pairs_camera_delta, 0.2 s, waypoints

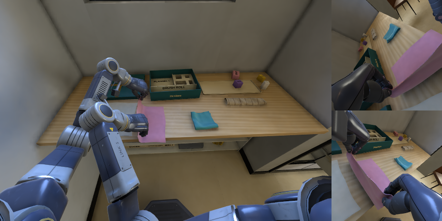R -127 83 562, -14 55 82, 85 -35 38, 0, tips 15 44 122, 20 56 126, 4 53 124, -12 49 122, -28 51 109. L -138 -71 700, -7 46 88, -99 3 -10, 0, tips 12 -40 125, 21 -49 125, 4 -50 126, -12 -47 121, -28 -89 109. Base. Camera 1416, 0 -67 -74

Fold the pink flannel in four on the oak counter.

R: position x=+2 y=+0 z=+0 rotation rx=+0.0 ry=+0.2 rz=+0.5 thumb thumb_x=+2 thumb_y=+14 thumb_z=-6 index index_x=+0 index_y=-13 index_z=-5 middle middle_x=+0 middle_y=-4 middle_z=-2 ring ring_x=+0 ring_y=+1 ring_z=+0 little little_x=+0 little_y=+1 little_z=+0 | L: position x=+2 y=+0 z=+1 rotation rx=+0.2 ry=-0.2 rz=+0.5 thumb thumb_x=+6 thumb_y=-24 thumb_z=-10 index index_x=-1 index_y=+12 index_z=-5 middle middle_x=+0 middle_y=+8 middle_z=-4 ring ring_x=+0 ring_y=-1 ring_z=+0 little little_x=+0 little_y=-1 little_z=+0 | base forward=+0 left=+0 turn_left=+0.0
